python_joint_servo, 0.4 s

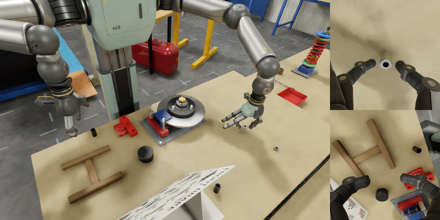R joints 116 73 -117 133 -83 3 -7, 372 -343 192, 0 0 -100, -91 42 0, 47, tips 0 -33 129, 23 103 129, 0 32 130, -23 102 129. L joints 84 32 -108 58 -70 6 -8, 634 319 45, -1 1 -100, 58 81 0, 34, tips 0 28 145, 23 -99 132, 0 -24 147, -23 -103 129. Torso joints 799. Base. Camera 942 -350 707, -61 42 -67, 55 83 1
right.servo_j([2.020, 1.271, -2.048, 2.326, -1.454, 0.061, -0.114])
right.gripper.move(0.047)
right.move_thumb(0.000, -0.033, 0.129)
right.move_index(0.023, 0.103, 0.129)
right.move_middle(0.000, 0.032, 0.130)
right.move_ring(-0.023, 0.102, 0.129)
left.servo_j([1.467, 0.559, -1.882, 1.014, -1.223, 0.108, -0.135])
left.gripper.move(0.034)
left.move_thumb(0.000, 0.028, 0.145)
left.move_index(0.023, -0.099, 0.132)
left.move_middle(0.000, -0.024, 0.147)
left.move_ring(-0.023, -0.103, 0.129)
torso.move(0.799)
base.move(0.000, 0.000, 0.000)

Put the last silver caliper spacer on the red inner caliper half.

right.gripper.move(0.048)
right.move_thumb(0.000, -0.034, 0.129)
right.move_index(0.023, 0.102, 0.129)
right.move_ring(-0.023, 0.103, 0.129)
left.servo_j([1.462, 0.556, -1.883, 1.007, -1.216, 0.108, -0.138])
left.gripper.move(0.031)
left.move_thumb(0.000, 0.025, 0.145)
left.move_index(0.023, -0.103, 0.129)
left.move_middle(0.000, -0.022, 0.147)
